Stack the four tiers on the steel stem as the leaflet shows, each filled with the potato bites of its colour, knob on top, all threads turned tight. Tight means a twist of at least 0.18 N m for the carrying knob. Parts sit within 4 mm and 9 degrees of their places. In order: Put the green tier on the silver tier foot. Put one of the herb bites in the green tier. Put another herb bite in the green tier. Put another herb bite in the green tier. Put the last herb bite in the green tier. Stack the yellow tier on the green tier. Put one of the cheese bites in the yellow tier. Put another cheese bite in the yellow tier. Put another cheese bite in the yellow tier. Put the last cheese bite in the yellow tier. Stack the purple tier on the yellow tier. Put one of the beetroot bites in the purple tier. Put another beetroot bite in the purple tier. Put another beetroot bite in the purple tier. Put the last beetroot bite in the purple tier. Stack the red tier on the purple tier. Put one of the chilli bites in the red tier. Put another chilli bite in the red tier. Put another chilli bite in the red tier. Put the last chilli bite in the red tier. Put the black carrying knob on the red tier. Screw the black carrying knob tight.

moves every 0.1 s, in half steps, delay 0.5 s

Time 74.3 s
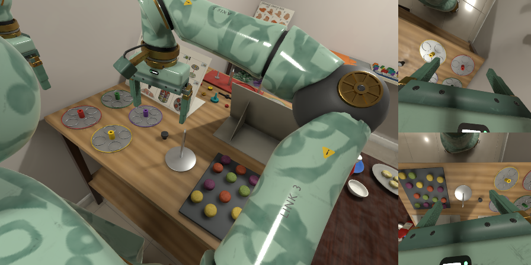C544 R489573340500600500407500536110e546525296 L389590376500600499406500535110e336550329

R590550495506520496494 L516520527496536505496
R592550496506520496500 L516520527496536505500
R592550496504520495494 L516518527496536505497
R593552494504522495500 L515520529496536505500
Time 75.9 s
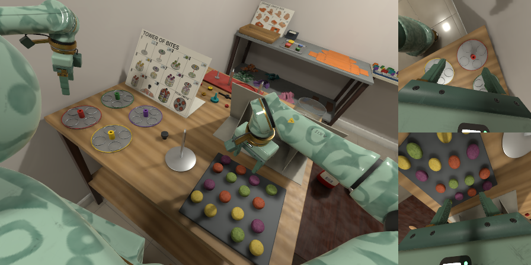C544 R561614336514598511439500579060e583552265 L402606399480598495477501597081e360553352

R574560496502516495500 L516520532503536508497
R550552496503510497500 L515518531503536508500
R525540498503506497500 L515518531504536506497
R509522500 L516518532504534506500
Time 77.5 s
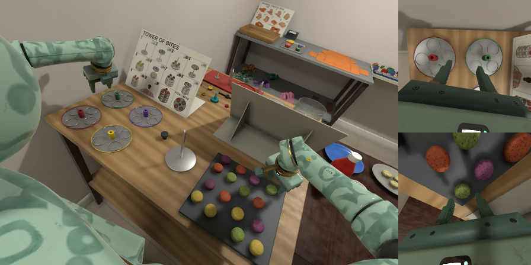C544 R593638334524597511460500592049e587564260 L416624426472591530574501568054e377570362

L517528536508534502500
L512530532506524501500
L505528527504516500500
L502518514
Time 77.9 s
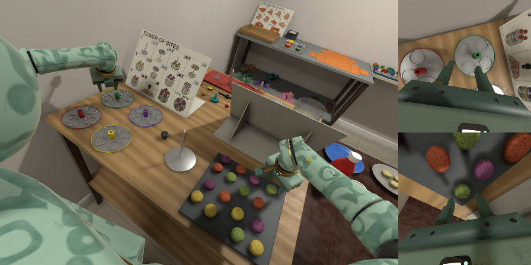C544 R593638334524597511460500592049e587564260 L420629435480589541591501543047e380576362

hold
hold
hold
hold
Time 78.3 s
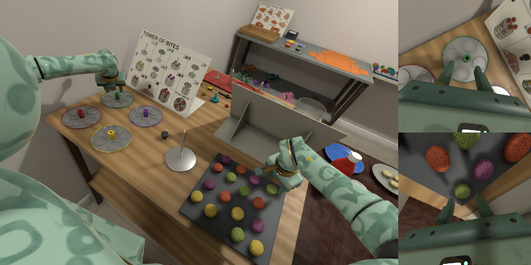C544 R593638334524597511460500592049e587564260 L423635441487587547597501526047e381579362

hold
hold
hold
L498496499
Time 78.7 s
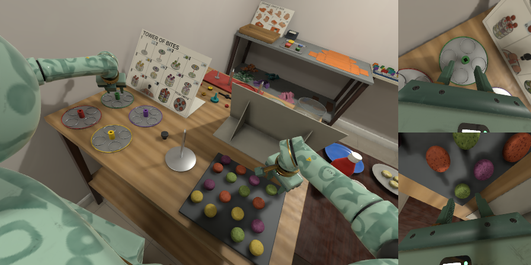C544 R593638334524597511460500592049e587564260 L423636442488587548597500524047e382580362

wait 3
L500510504
L499522513
L496532518
L495536520
L496532518
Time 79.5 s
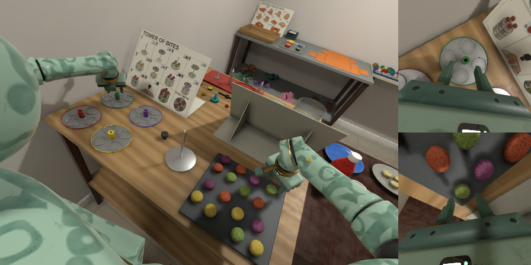C544 R593638334524597511460500592049e587564260 L423636442488587548597500524047e382580362

L496524514
L497512507
L499504502
hold
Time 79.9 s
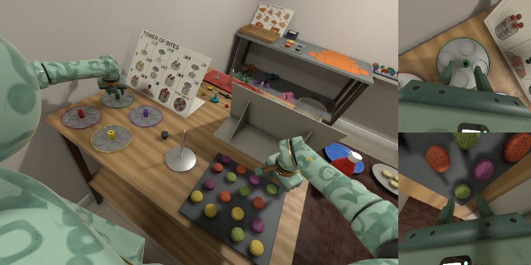C544 R593638334524597511460500592049e587564260 L422643446488587548597500524047e386583362

hold
L501500498500502500465
hold
L498498499
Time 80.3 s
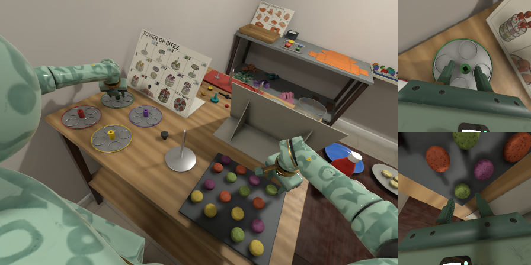C544 R593638334524597511460500592049e587564260 L422646448488587548597500524047e389585363

L498498499
hold
hold
L505480494500502500500
L516462485500508500500
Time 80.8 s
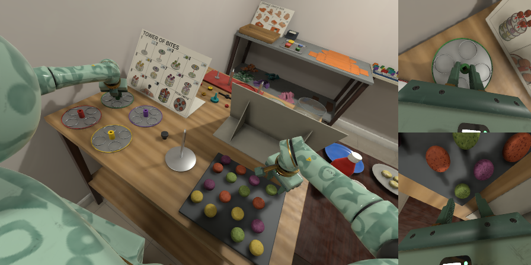C544 R593638334524597511460500592049e587564260 L422646448488587548597500523021e389585362

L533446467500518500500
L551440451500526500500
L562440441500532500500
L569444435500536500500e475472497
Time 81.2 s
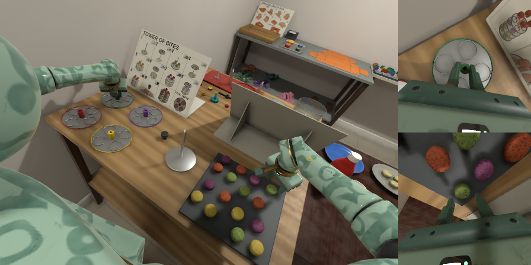C544 R593638334524597511460500592049e587564260 L422646448488587548597500523021e389585362

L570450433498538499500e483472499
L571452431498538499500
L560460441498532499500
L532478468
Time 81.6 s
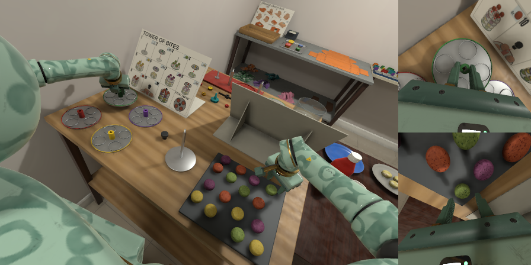C544 R593638334524597511460500592049e587564260 L431635440496586550600500508022e383581362

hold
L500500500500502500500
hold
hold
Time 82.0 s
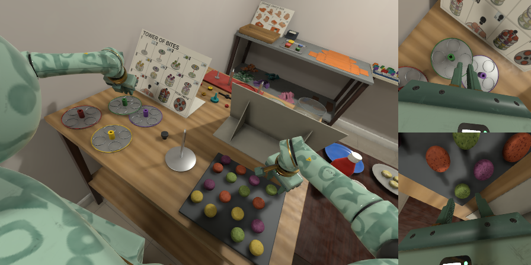C544 R593638334524597511460500592049e587564260 L447623425511586549598500478012e378575362

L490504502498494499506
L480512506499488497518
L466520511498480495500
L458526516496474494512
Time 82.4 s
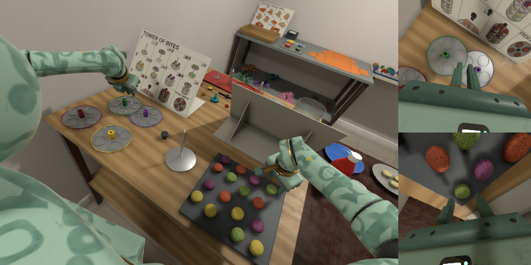C544 R593638334524597511460500592049e587564260 L448623424512586549597500476012e378575362

L453534520496472494500
L457540522496472494504
L467538520498478495500
L481532518499488497500
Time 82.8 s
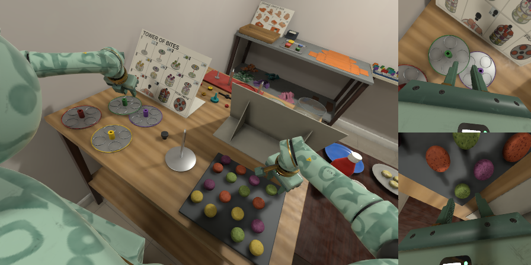C544 R593638334524597511460500592049e587564260 L445624425510587549598499482030e378575362

L491516509
hold
hold
hold
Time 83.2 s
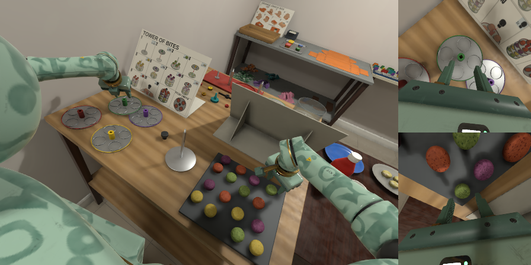C544 R593638334524597511460500592049e587564260 L436632429504588548600494503046e375578361

hold
L499510506
L501522512502498501500
L501530516
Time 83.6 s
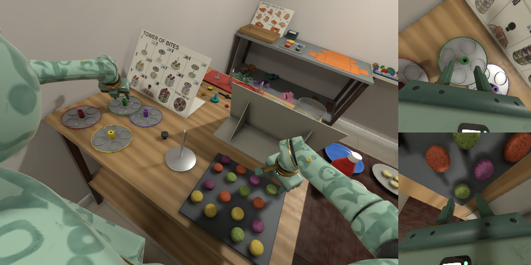C544 R593638334524597511460500592049e587564260 L434635431503588548600493506046e376580361

L501534516
L500530515
L501522512
L499512506
L499504502
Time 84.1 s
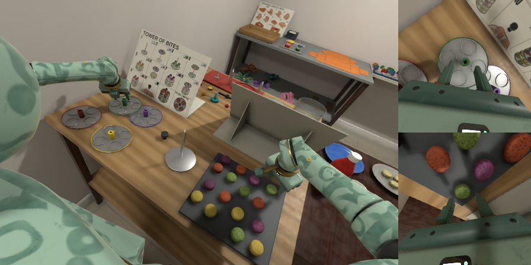C544 R593638334524597511460500592049e587564260 L434638432503588548600493506046e377582361

hold
hold
L500500500500500500466
hold
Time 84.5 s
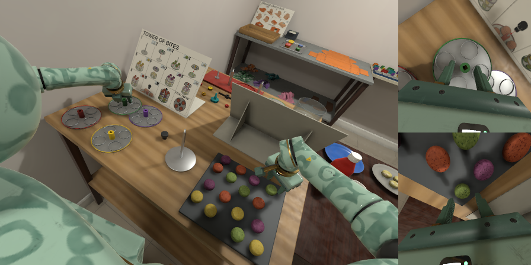C544 R593638334524597511460500592049e587564260 L434645436503588548600493507046e381585361

hold
hold
hold
hold
L502478496500502500500
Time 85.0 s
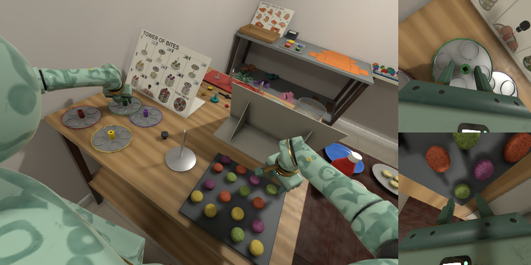C544 R593638334524597511460500592049e587564260 L434645436503588548600493507028e381585361

L506458492500504500500
L518438480502510501500
L533428467501516503500
L548424454499524502500e494462504
L559432443499530502500e497464503
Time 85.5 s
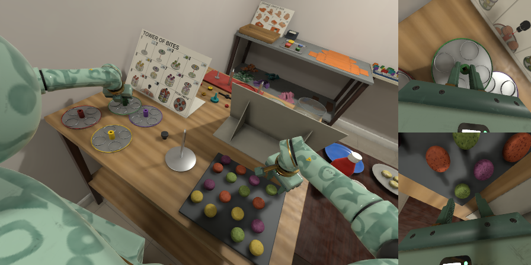C544 R593638334524597511460500592049e587564260 L434645436503588548600494506021e381585361

L564442437499534502500
L568446432500536500500
L571448431502536501500
L571450431501536503500
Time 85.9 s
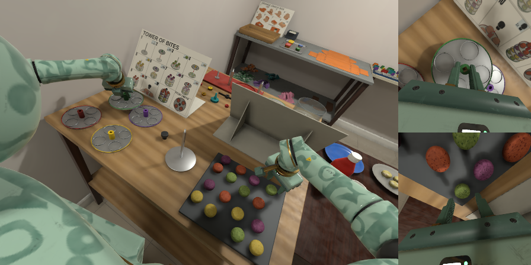C544 R593638334524597511460500592049e587564260 L440632431506587548600494497021e379580361

L572450429499538502500
L572452429500536500500
L570456429502536501500
L569460430502536501500
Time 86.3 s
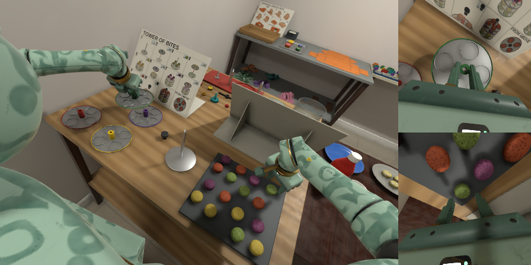C544 R593638334524597511460500592049e587564260 L456618416519587545595495469021e379573362

L569466430502536501500
L570472429502538501500
L569478430500536500500e543486502
L569482430500536500500
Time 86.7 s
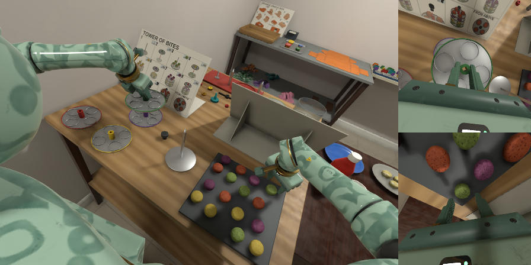C544 R593638334524597511460500592049e587564260 L471608401529587540583497445021e385569363

L567490430502536501500
L567496430502536501500
L565500431502534501500
L560504437501532498500
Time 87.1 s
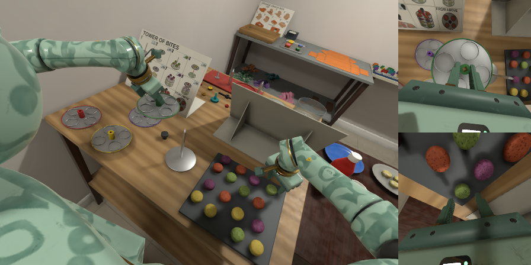C544 R593638334524597511460500592049e587564260 L486602386539587531565498424021e394566364

L547504451501526498500
L532504464500518500500
L515500481
L503498493501502498500
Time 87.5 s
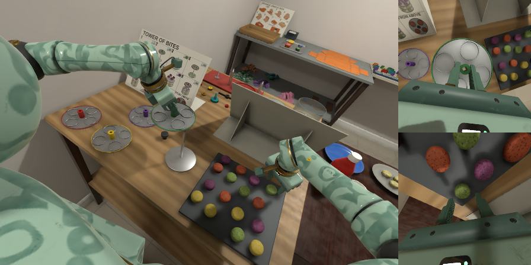C544 R593638334524597510460500592049e587564260 L501601371545587521543500410021e405566364

L498498499
hold
hold
L498504499
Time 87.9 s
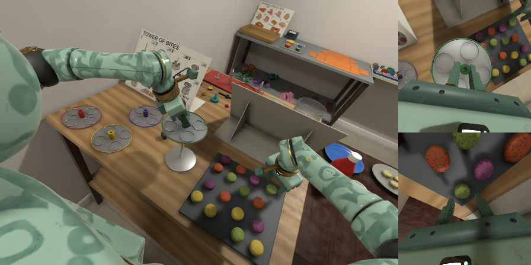C544 R593638334524597511460500592049e587564260 L508602363547587515530500405021e411567363

L499510497
L499514497
L498518499
L498520499
L498522499
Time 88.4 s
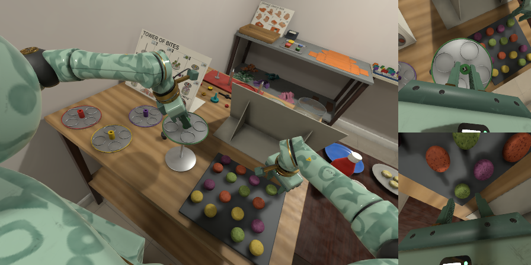C544 R593638334524597511460500592049e587564260 L508602363548586515530500405021e412568363

L499526497
L499536497
L500548500
L500560500
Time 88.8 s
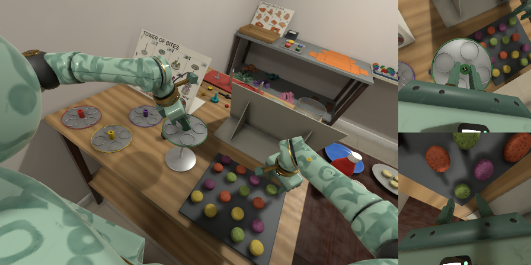C544 R593638334524597511460500592049e587564260 L508605363548586515530500405021e411570363

L500566500
L500566500500500500500
L497566501
L497568501
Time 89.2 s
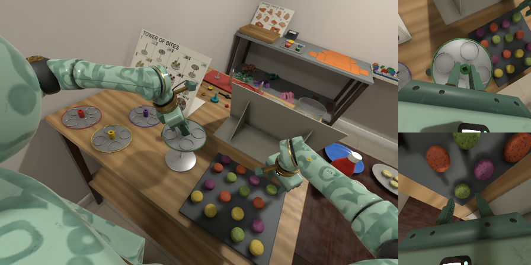C544 R593638334524597511460500592049e587564260 L508613363548586515530500405021e411576363

L500562500
L500554500
L500540500
L499526502
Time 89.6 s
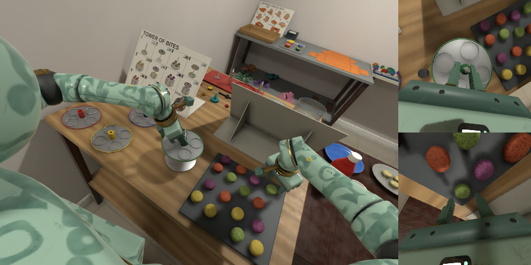C544 R593638334524597511460500592049e587564260 L508627363548587515530500405021e410585362

L500512500
L500506500500500500525
hold
L500502500
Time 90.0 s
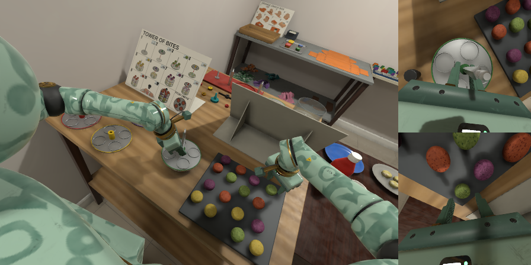C544 R593638334524597511460500592049e587564260 L508639363548587515530500405021e410592361

hold
hold
hold
hold
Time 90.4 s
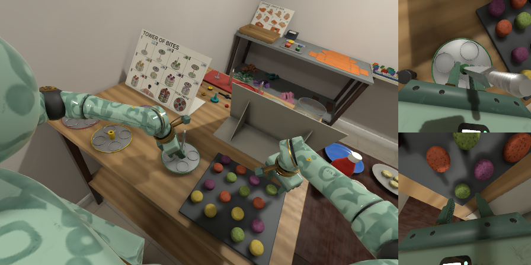C544 R593638334524597511460500592049e587564260 L508643363548587515530500405033e410594360

hold
hold
hold
hold
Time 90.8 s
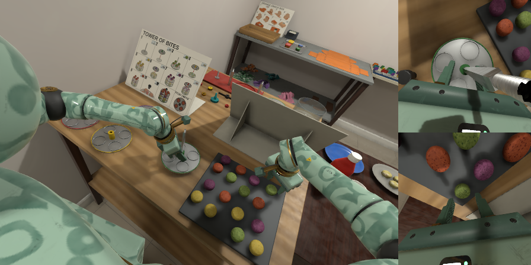C544 R593638334524597511460500592049e587564260 L508643363548587515530500405046e410594360

R498512495500500500497 L488482497
R495526491500500500496 L472464494500498500500
R495532491 L447450496500494500500
R498528495 L423446500500488500500
R498518499 L404458507500480500500
R498506499500500500497 L392476515500476500500
R498500499500500500496 L387492521499472502500
L386498523499470502500
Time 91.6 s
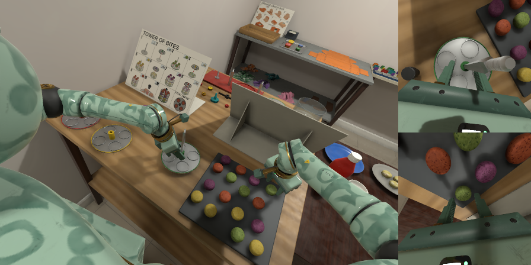C544 R593641334524597510460500592045e587565259 L505640363548587515530500405046e407592361

R500498500500500500497 L385502525499470502500
L384504524499470502500
L384504524499470502500
L384504522500470500500
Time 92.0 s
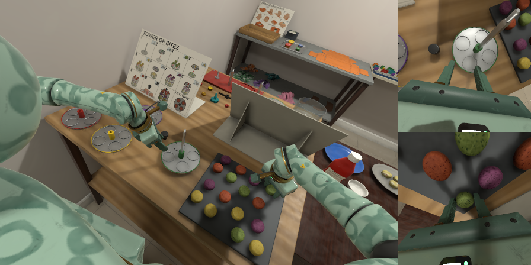C544 R593645333524597510460500592042e587567260 L486631364546586522542500409046e390586363

R501500498500500500497 L388508524500470500500
R499498497500500500509 L396514525499472502500
R500498500500500500497 L427522526499478502500
R500500500501500498509 L460528521500486500500
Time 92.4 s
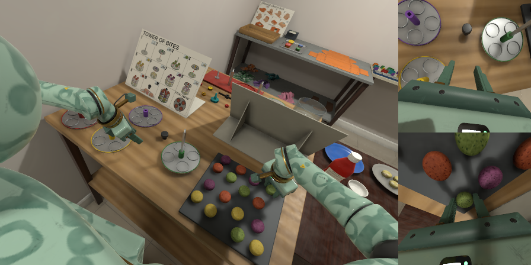C544 R593645333523597510460500592039e587567260 L462631369540586531561500421046e368583357

L483518512
R501500498500500500509 L494506504
L500500500499500502500
R498498499
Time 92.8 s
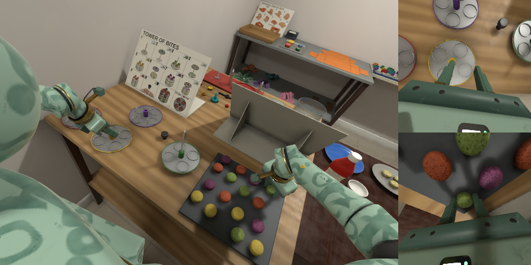C544 R592645333523597510460500592038e587567260 L436633375531586539578500437046e347582345

hold
hold
hold
hold
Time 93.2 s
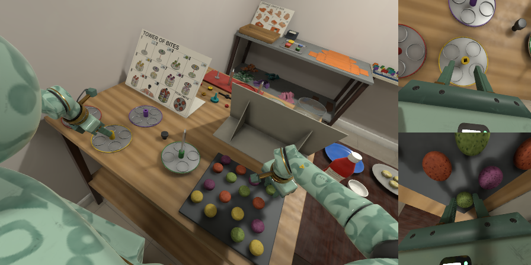C544 R593645333524597510460500592038e587567260 L433636377530586541580500441046e346582343

hold
R496478500
R488456501
R460444501 L498498499
R430446503
R407462506
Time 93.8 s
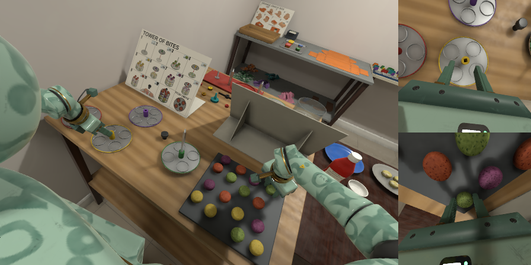C544 R592645333524597510460500592038e587567260 L433636378529587540580500441046e346582344

R393484508
R388496508
R387500508
R387500508
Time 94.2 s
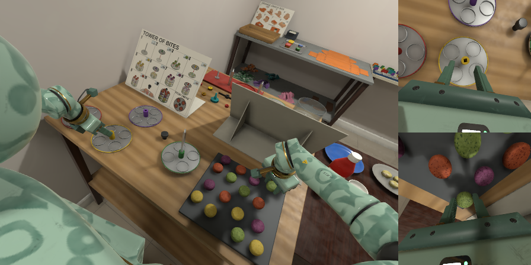C544 R586636334524596511460500592038e587563260 L433636378529587540580500441046e346582344

R384498509
R387500508
R387500508
R387500508
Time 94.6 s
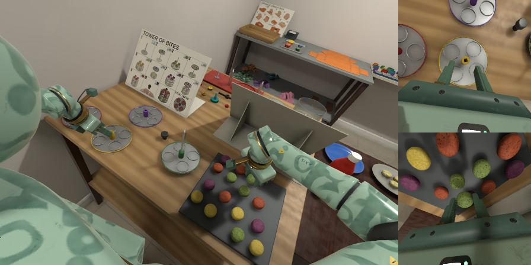C544 R567633335524596511460500592038e585561267 L433636378529587540580500441046e346582344

R386500509
R388498510
R389500513
R393502528
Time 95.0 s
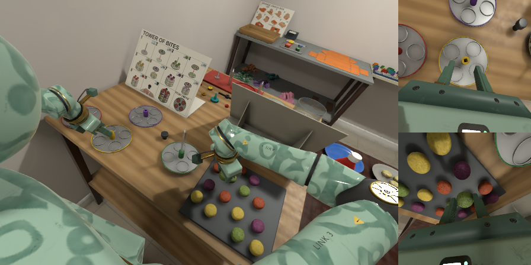C544 R542633337524596510460500592038e578559282 L433636378529587540580500441046e346582344

R405502549
R430508571
R459516585
R482524569
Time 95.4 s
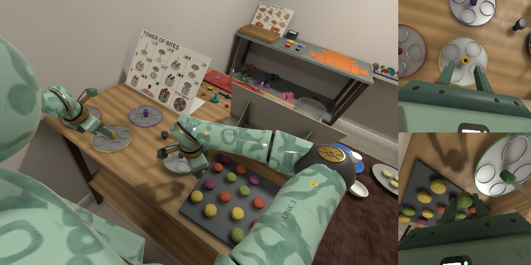C544 R518633340524596510460500592038e564559299 L433636378529587540580500441046e346582344

R492530541
R499522517
hold
R504500502
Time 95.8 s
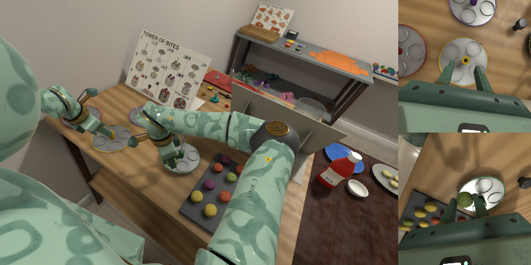C544 R498634350524597510460501592038e546561312 L433636378529587540580500441046e346582344

R502498501
hold
hold
hold
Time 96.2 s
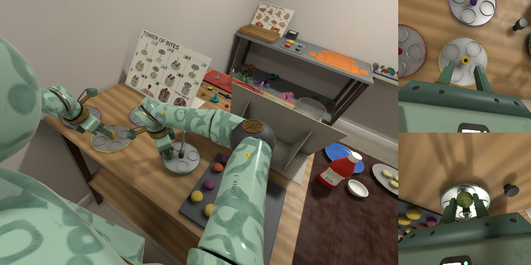C544 R495639360524597510460500592038e540566316 L433636378529587540580500441046e346582344

R503506503
R505514509
R504518506
R501516503
R500510500
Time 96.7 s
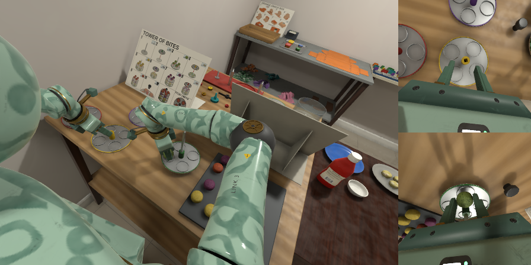C544 R495639360524597511460500592038e540566316 L433636378529587540580500441046e346582344

R499506497500500500514
hold
hold
R500498500
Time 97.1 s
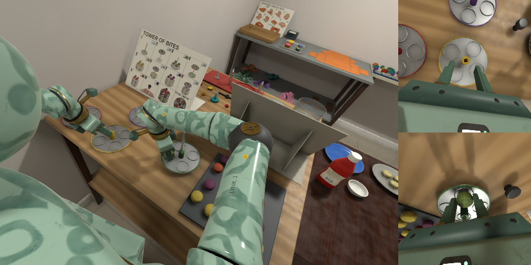C544 R496643361524597510460500592038e539568316 L433636378529587540580500441046e346582344

hold
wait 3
R500478496
R502458486499502502497
R511450457497508507500
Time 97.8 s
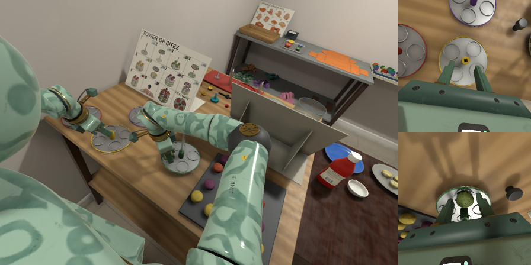C544 R496644361524597510460500592052e539569316 L433636378529587540580500441046e346582344

R522456429494514513500
R545470421494518517500
R568486428494520519500
R590496451491522520500
R602500478491520520500
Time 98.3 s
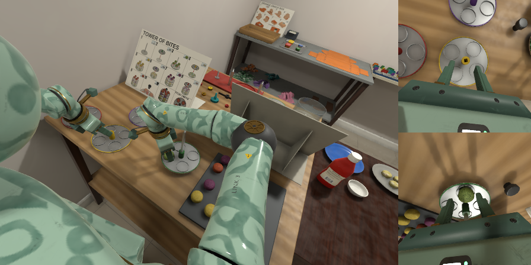C544 R496638359523597510461500592052e540566316 L433636378529587540580500441046e346582344

R609502493494520519500
R608500499496520518500
R607500501497518516500
R606500500497518516500
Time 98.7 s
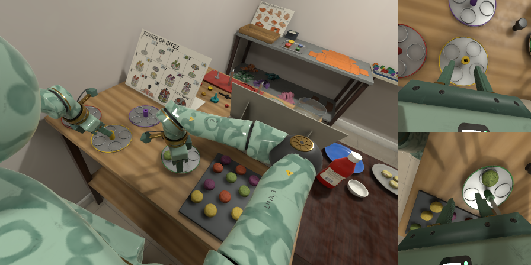C544 R510632343509600504476499597049e563564301 L433636378530587540580500441046e346582344

R603504501499518517500
R596510502500516515500
R572522500499512511500
R544526500500506504500
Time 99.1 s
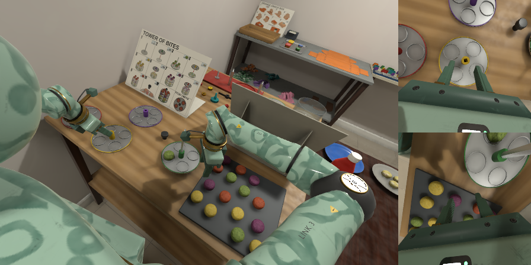C544 R530633342497600500488500599049e575566288 L433636378529587540580500441046e346582344

R517518501501502503500
R504506500
hold
hold
